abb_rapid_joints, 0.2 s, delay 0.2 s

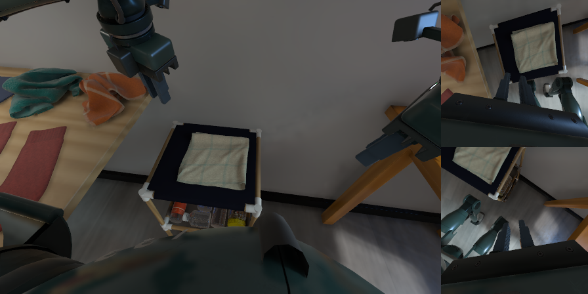R joints 133 54 -102 132 -66 82 26, 330 -158 900, 20 11 -97, 76 -64 8, 20. L joints 116 56 -90 121 -79 97 44, 398 221 900, 23 4 -97, -35 -93 -12, 20. Torso joints 180. Base. Head 14 48. Camera 106 19 1106, 65 16 -74, 24 -97 0
T_ROB_R: MoveAbsJ [132.7,53.8,-102.0,131.9,-66.0,81.8,25.9], vmax, fine, tool0;
T_ROB_R: g_MoveTo 19.9;
T_ROB_L: MoveAbsJ [116.3,56.4,-90.1,121.2,-79.3,97.4,43.7], vmax, fine, tool0;
T_ROB_L: g_MoveTo 19.9;
Set_torso [179.6];
Set_base [0.0,0.0,0.0];
Set_head [14.0,48.0];

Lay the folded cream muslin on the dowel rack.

T_ROB_R: MoveAbsJ [134.3,56.5,-100.1,132.5,-64.7,84.8,20.2], vmax, fine, tool0;
T_ROB_L: MoveAbsJ [118.1,61.9,-87.9,124.4,-77.1,99.8,38.9], vmax, fine, tool0;
Set_base [-0.1,-0.1,0.0];
